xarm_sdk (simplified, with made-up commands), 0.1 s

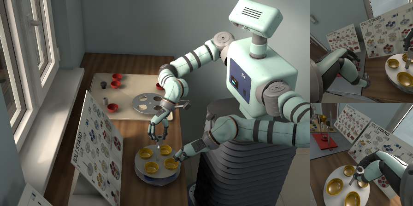R 502 146 188, -5 37 -93, 99 14 0, 19, tips 13 24 104, 18 55 105, 3 56 105. L 469 314 233, 12 -35 -93, -97 -24 -4, 26, tips 14 -13 91, 13 -66 91, 5 -36 62. Base. Camera 841 1094 1070, -25 -77 -58, -96 28 5
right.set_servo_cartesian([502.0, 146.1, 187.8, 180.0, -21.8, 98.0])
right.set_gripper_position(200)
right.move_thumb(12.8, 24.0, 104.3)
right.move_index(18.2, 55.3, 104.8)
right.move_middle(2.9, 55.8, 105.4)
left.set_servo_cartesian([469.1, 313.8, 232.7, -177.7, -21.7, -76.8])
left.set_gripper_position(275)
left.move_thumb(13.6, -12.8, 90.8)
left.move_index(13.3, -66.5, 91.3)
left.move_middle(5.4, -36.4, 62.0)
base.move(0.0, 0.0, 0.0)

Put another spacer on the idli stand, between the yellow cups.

right.set_servo_cartesian([502.0, 145.8, 185.5, 179.8, -22.1, 98.0])
right.set_gripper_position(40)
right.move_thumb(12.8, 30.5, 102.6)
right.move_index(17.9, 52.2, 104.0)
right.move_middle(3.1, 52.8, 104.4)
left.set_servo_cartesian([469.2, 313.7, 232.7, -177.7, -21.7, -76.7])
left.set_gripper_position(278)
left.move_thumb(13.6, -12.9, 90.9)
left.move_index(12.5, -66.7, 91.3)
left.move_middle(5.4, -37.1, 61.4)
base.move(0.0, 0.1, 0.0)
